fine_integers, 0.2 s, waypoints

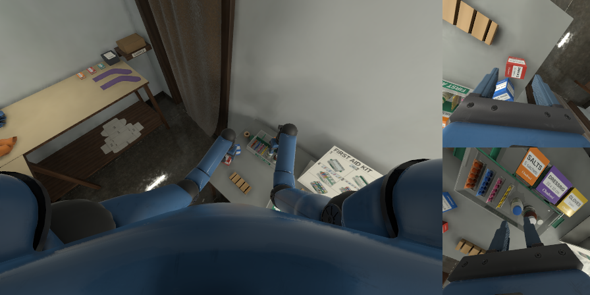R 492 -341 121, 2 0 -100, 4 -100 0, 32. L 473 -49 113, 0 1 -100, 47 88 0, 72. Base. Camera 95 -3 938, 47 -1 -88, -3 -100 0
49246,-34107,12100,-31402,-644,-355,3196,47268,-4855,11256,-7664,-30403,-67,7200,0,0,0

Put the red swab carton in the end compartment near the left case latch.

49235,-34049,12134,-31405,-644,-359,3196,47357,-5039,11054,-7657,-30447,22,7200,-7,11,1
